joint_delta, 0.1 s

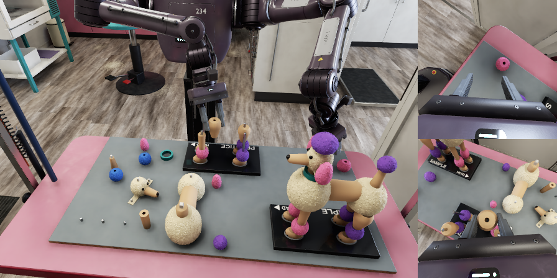R joints 106 8 -100 103 -66 -16 -24, 480 111 205, 46 26 -85, 50 -87 1, 40. L joints 119 52 -147 88 -81 7 59, 431 492 110, -23 36 -90, 86 52 -1, 63. Torso joints 763. Base. Camera 1154 152 703, -77 -7 -63, -9 100 0

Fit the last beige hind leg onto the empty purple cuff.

R513416529471461510563486 L478546502451542440359500 B500500500
